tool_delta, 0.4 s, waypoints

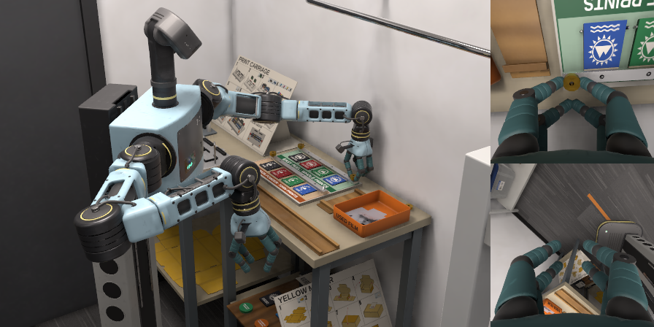R 15 827 1190, 17 98 -4, -96 17 23, 30, tips 19 -23 131, 19 23 131, -19 23 131, -19 -23 131. L 361 990 1927, 0 100 0, -44 0 90, 17, tips 18 16 131, 19 -18 131, -19 -6 127, -19 6 127. Base. Camera 1018, -1 44 90, 100 2 0

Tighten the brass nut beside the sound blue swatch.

R500500500500500500501t500500500i500501501m500500500r500499499 L511483499500500630485t500484494i500525489m500512494r500488494 B500500500
